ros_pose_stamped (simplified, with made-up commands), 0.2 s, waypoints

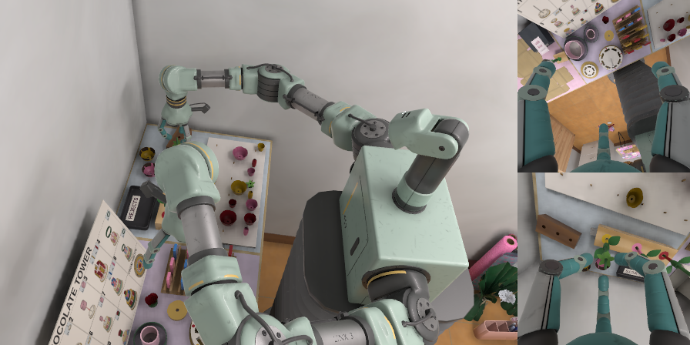R 565 -475 196, 0 0 -100, 28 96 0, 38, tips 0 -27 147, 23 13 147, -24 13 146. L 446 99 519, 0 0 -100, 0 -100 0, 142, tips 0 82 147, 71 -41 147, -71 -41 147. Base. Camera 381 515 1291, -6 -62 -78, -99 -4 11
right_pose: {position: {x: 0.5649, y: -0.4748, z: 0.1959}, orientation: {x: 0.142, y: 0.990, z: 0.000, w: 0.001}}
right_gripper: {position: 0.0377}
right_thumb: {thumb_x: 0.0000, thumb_y: -0.0269, thumb_z: 0.1466}
right_index: {index_x: 0.0232, index_y: 0.0133, index_z: 0.1466}
right_middle: {middle_x: -0.0235, middle_y: 0.0131, middle_z: 0.1464}
left_pose: {position: {x: 0.4463, y: 0.0989, z: 0.5194}, orientation: {x: -1.000, y: -0.001, z: 0.001, w: 0.000}}
left_gripper: {position: 0.1421}
left_thumb: {thumb_x: 0.0000, thumb_y: 0.0820, thumb_z: 0.1466}
left_index: {index_x: 0.0711, index_y: -0.0410, index_z: 0.1465}
left_middle: {middle_x: -0.0711, middle_y: -0.0410, middle_z: 0.1465}
base: {forward: 0.0000, left: 0.0000, turn_left: 0.000}

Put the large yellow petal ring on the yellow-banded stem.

right_pose: {position: {x: 0.5575, y: -0.4748, z: 0.2195}, orientation: {x: 0.129, y: 0.992, z: 0.001, w: 0.000}}
right_gripper: {position: 0.0374}
right_thumb: {thumb_x: 0.0000, thumb_y: -0.0270, thumb_z: 0.1466}
right_index: {index_x: 0.0225, index_y: 0.0131, index_z: 0.1465}
right_middle: {middle_x: -0.0236, middle_y: 0.0132, middle_z: 0.1464}
left_pose: {position: {x: 0.4462, y: 0.0988, z: 0.5194}, orientation: {x: -1.000, y: -0.001, z: 0.001, w: 0.000}}
base: {forward: 0.0000, left: 0.0001, turn_left: 0.000}
